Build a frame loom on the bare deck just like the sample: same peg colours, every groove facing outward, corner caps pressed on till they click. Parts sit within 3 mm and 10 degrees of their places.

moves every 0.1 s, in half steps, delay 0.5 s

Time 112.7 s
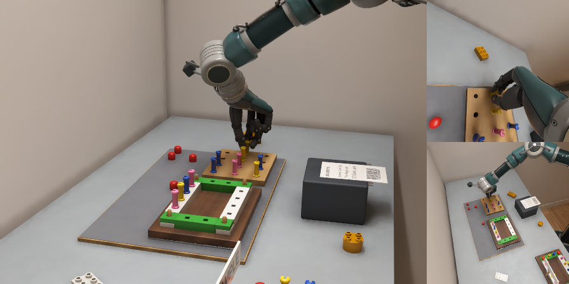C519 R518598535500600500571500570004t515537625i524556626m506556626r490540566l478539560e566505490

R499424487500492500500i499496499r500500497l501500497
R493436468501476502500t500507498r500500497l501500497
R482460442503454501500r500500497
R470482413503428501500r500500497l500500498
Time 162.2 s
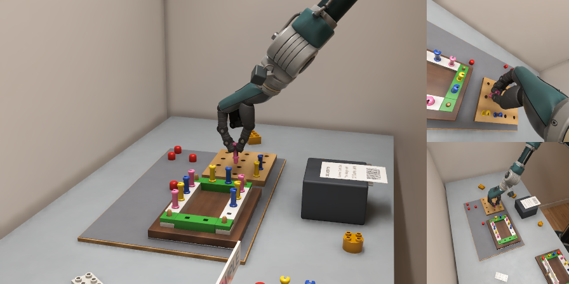C519 R511587505500600500414500551000t515540624i524554625m507555625r490540560l479541554e591482493

R492500367502482504500i499496499r499501499
R492500367502482504500
R493500379501484502500
R493502401501488502500
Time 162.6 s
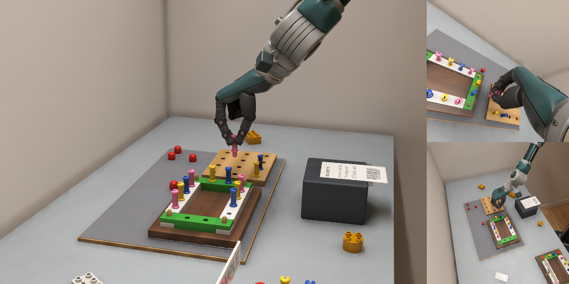C519 R510581489499600501410499544000t515540624i524554625m507555625r490541557l479541552e593476491

R496510432501492502500
R498524464500494500500
R501534487
R503536497
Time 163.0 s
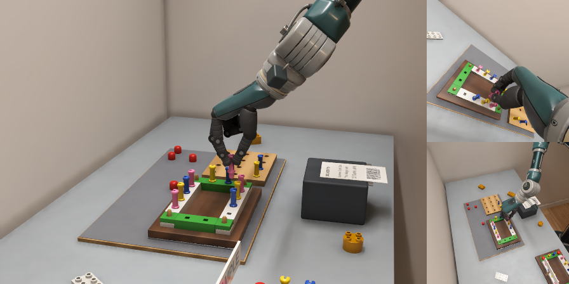C519 R508581462497600502406496533000t515540624i524554626m507555625r490542556l478542551e588482493

R504526498
R502512499
hold
hold
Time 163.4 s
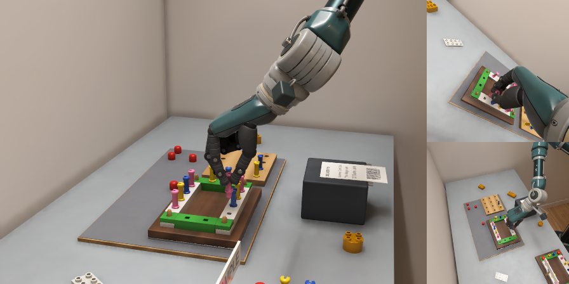C519 R507584451496600502404496528000t515540624i524554626m507555625r490542556l478542551e580489492

hold
R503500501501500502500
R504504500500498506500
R504506500499496507500
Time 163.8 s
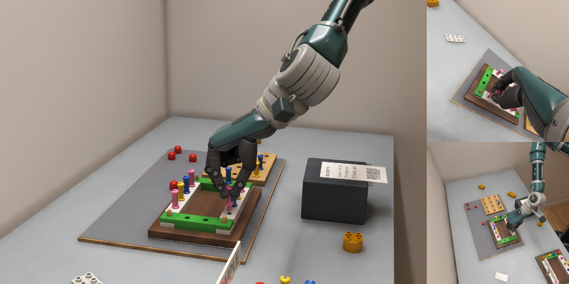C519 R507589450496600502404496528000t515540624i524554626m507555625r490542556l478542551e577492492

R504508498
R502508499
R501510497
R502508499
R502508499
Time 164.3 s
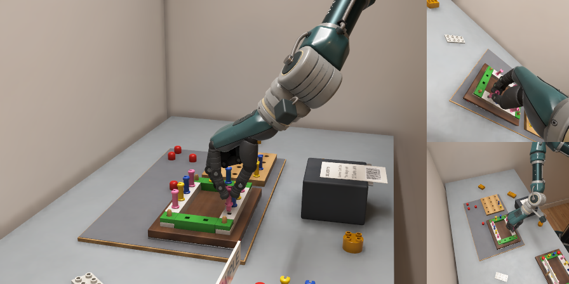C519 R507589451494600502404494527000t515540624i524554626m507555625r490542556l478542551e577492492

R502508499
R502510499
R502508499
hold
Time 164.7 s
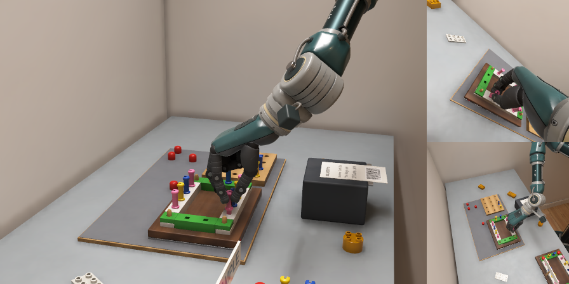C519 R507591451493600501404493526000t515540624i524554626m507555625r490542556l478542551e577493493

hold
Rt501505498i499496498m499497499
Rt500502500i500499500m500499500
Rt500499500i500501500m500501500
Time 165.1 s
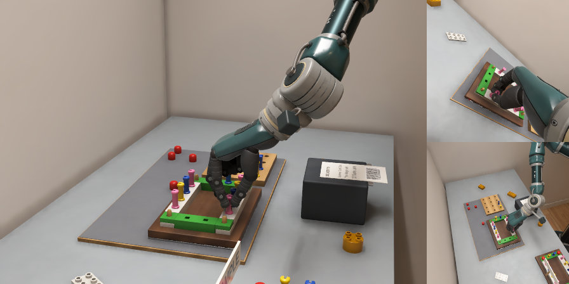C519 R507593451493600502404493526000t515540624i524554626m507555625r490542556l478542551e576494493

Rt500499500i500502500m501502500
Rt500498500i500502500m500502500
Rt500498500i500503500m500503500
Rt500494500i500507500m500506500r500499501l500499501
Rt500494500i500508500m500507500r500497503l500498504
Rt500495500i500505499m500504500r500499506l500499503
Rt500497500r500500505l501499505
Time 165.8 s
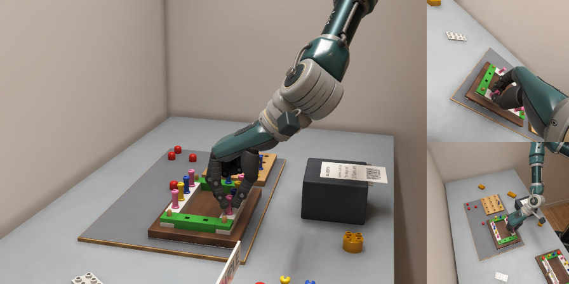C519 R507593451493600501404493526003t515538624i524556626m507556625r490542556l478542551e576494493

R501496497r500499503
R501482497r500500502l501499504
R503466501r500500502l500500502
R507466517502496499500r500500502l500500502
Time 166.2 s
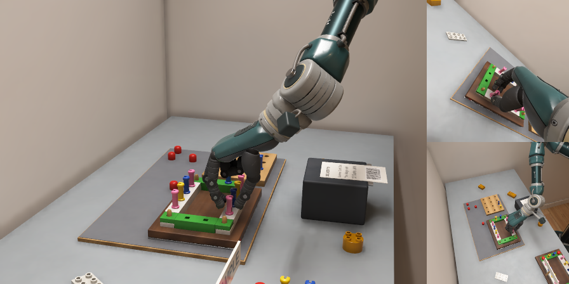C519 R507594451493600501404493526015t515533624i524563626m507563625r490540559l478540554e576494493

R511474537502490499500r500500502
R521488571501480497500
R530496604500470496500
R536498628500464496500
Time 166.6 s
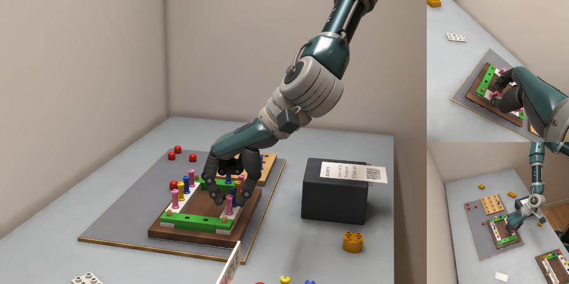C519 R507591450493600501404493526018t515531624i524563625m507563625r490540563l479539558e576493493

R538498634500462496500
R538498634500462494500
R537500630500462494500
R530500609500468494500
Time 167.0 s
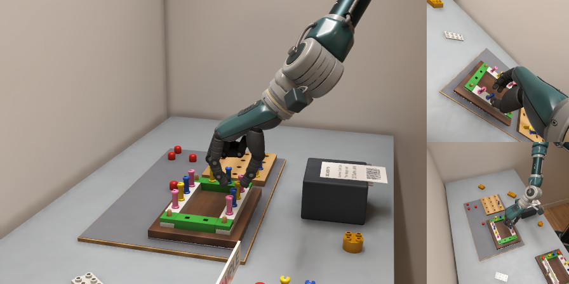C519 R510587461494600502402494516018t515531624i524564625m507563625r490540566l478539560e584486493

R524504579498476496500
R513514542499486498500
R506524515
R500520500
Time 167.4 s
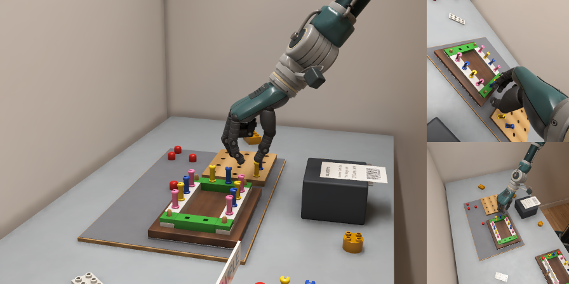C519 R518587488498600501401498490018t515531624i524564625m507563625r490540566l478539560e596477492

hold
hold
hold
hold
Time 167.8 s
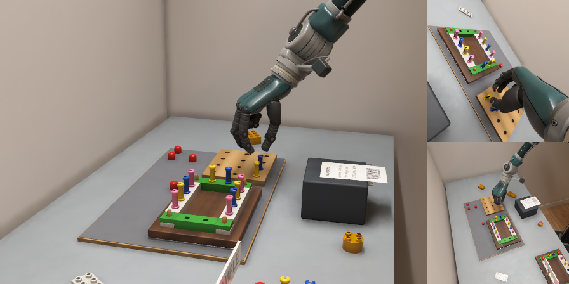C519 R522589503499600500403499475018t515531624i524564625m507563625r490540566l478539560e597479493

R504512494
R506524493
R504532494
R501528497
R501520497
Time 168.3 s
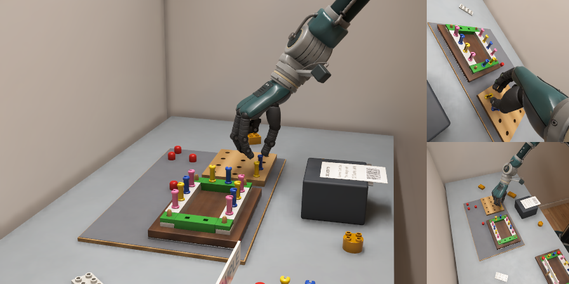C519 R522591503500600500403499475018t515531624i524564625m507563625r490540566l478539560e596482494

hold
hold
hold
hold
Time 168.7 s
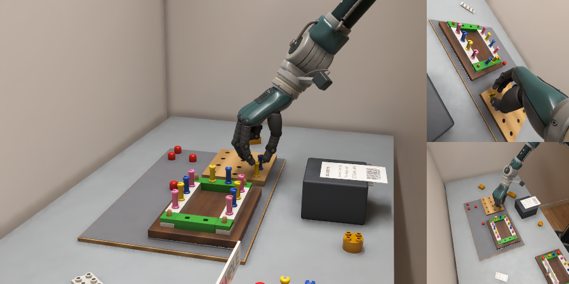C519 R523595503500600500403499475018t515531624i524564625m507563625r490540566l478539560e597485496

R499498498t500502500i500499500m500498500
Rt500504500i500497500m500496500
Rm500496500
Rt500504500i500497500m500496500
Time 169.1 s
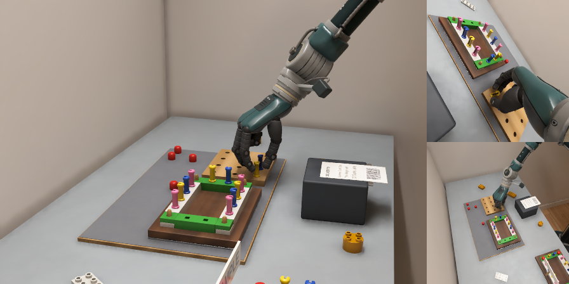C519 R523598502500600500403499475018t515531624i524564625m507563625r490540566l478539560e596487497

Rt500504500i500497500m500496500
Ri500497500m500496500
Rt500504500i500496500m500495500
Rt500499500m499500500
Ri500496501m500501500
Ri500496501
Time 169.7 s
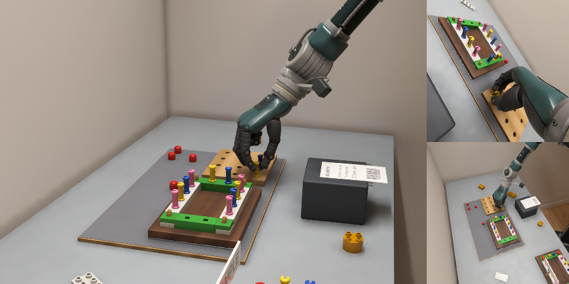C519 R523598503500600500403499475010t515535624i524560625m507559625r490540566l478539560e596487496

Ri500495500
Rt500505499i499498499m500497499
Rt500502500i499497499m500497500
Rt500501500m500497500
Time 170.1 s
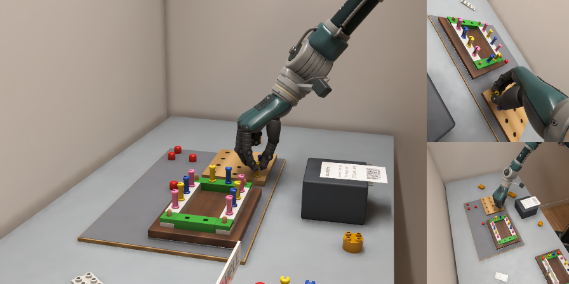C519 R523598503500600500403499475005t515536625i524556625m506556626r490540566l478539560e596487496

Rt500503499i499497499m500498499l500500499
Rt501509497i499496498m499497497r500501498l501500497
R501496497m499497498r500500497
R501484497m500496498r500500497l501501497
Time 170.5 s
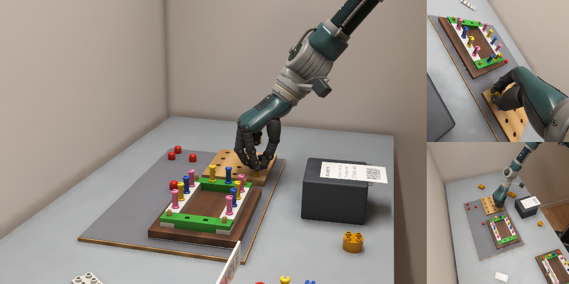C519 R523598503500600500403499475003t515536624i524552626m507557626r490540566l478539560e596487496

R501466497t500507498r500500497l501500498
R501440497r500500497l500500498
R499424492502504499500r500500497l500500498
R492432475502518499500i499497500r500500497l500500498
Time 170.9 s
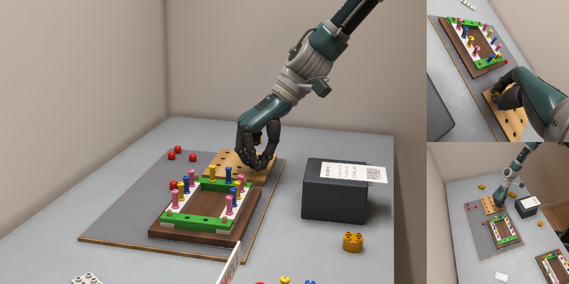C519 R523598503500600500403499475001t515537624i523550625m506555625r490540565l479539559e596487496

R482454456500538500500
R466476428500564500500r500501498l500501498
R456492406501584502500
R454500389503596501500e426494474
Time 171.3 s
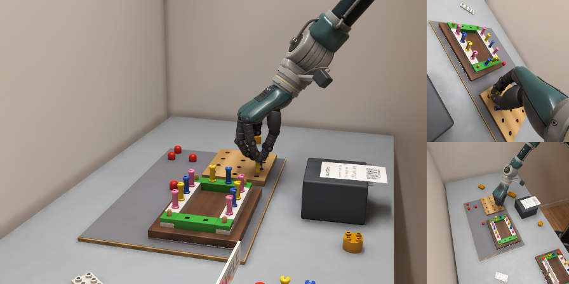C519 R523591503499600500403499475000t515538624i523550624m507555625r490540561l479540555e597481494

R453502387503602501500r500501499l500501499e404518477
R455502387503602503500e390548485
R456502390503598503500
R460500398503592503500t500507498r499501499
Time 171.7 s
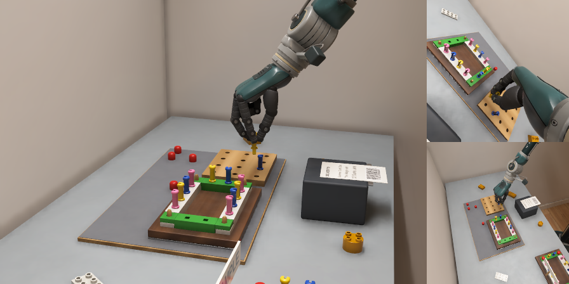C519 R519581495500600500400500501000t515538624i523550625m507555625r490540558l479540553e595470487

R461500406501586502500
R465500417501576502500
R472502434501564502500
R479504450501552502500
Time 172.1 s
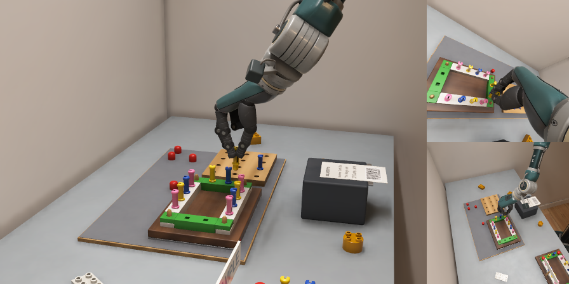C519 R508581473499600502424498565000t515538624i523550625m507555625r490541557l478541551e578472483

R486514467503536501500e467634473
R492528480503520501500
R495534489501508502500
R501536497
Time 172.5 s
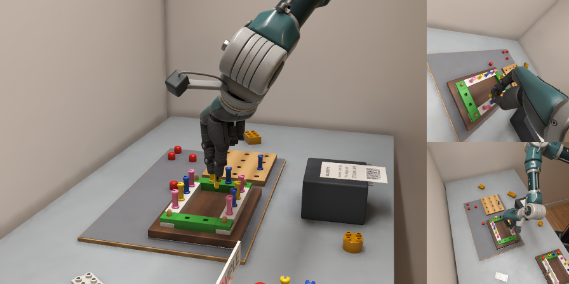C519 R499580451500600504479496598000t515538624i523549625m507555625r490542556l478542551e555508482

R503522501
R503510501
hold
hold
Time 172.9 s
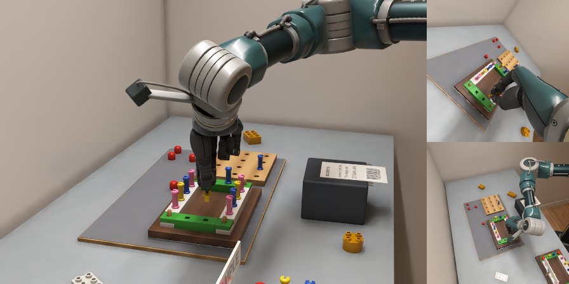C519 R497583445501600504501496600000t515538624i523549625m507555625r490542556l478542551e551526478

hold
R500500500498504494500
R496502500495512489500e491508489
R496504500495512487500
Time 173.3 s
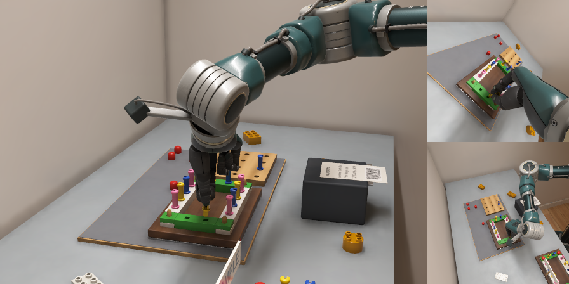C519 R497589445500600504502496600000t515538624i523549625m507555625r490542556l478542551e550529478

R497504499497508493500e488500488
R503508501498504496500
R503508501
R503510501
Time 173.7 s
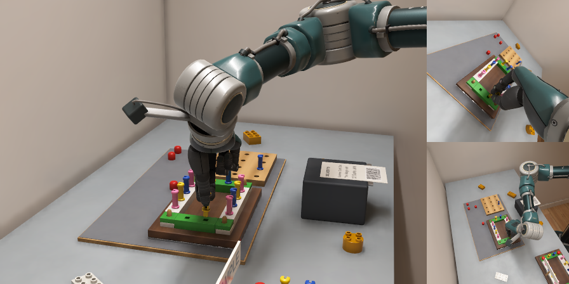C519 R496589445503600503504497600000t515538624i523549625m507555625r490542556l478542551e550529477

R502510499500500500500
R502510499
R504510498i500499499m499495498r500501499
hold
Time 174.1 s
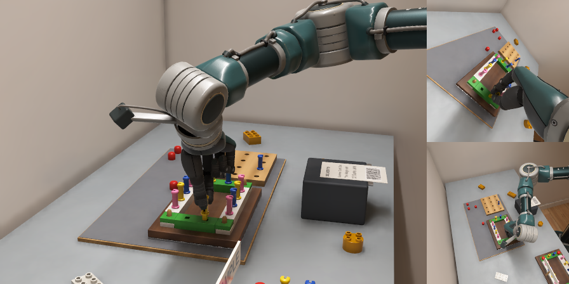C519 R496590445508600501509498600000t515538624i523549625m507555625r490542556l478542551e548530475

hold
R502500499t500505498m500496498
Rt500502499i500499500m500498499
Rt500499500i499500500m500501500
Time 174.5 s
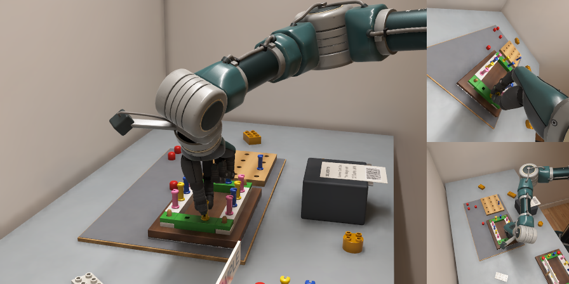C519 R496593445508600501510498600000t515538624i523549625m507555625r490542556l478542551e548531475

Rt500499500i500501500
Rt500498500i500502500m500502500
Rt500498500i500503500m500502500
Rt500495500i500506500m500505500r500500501
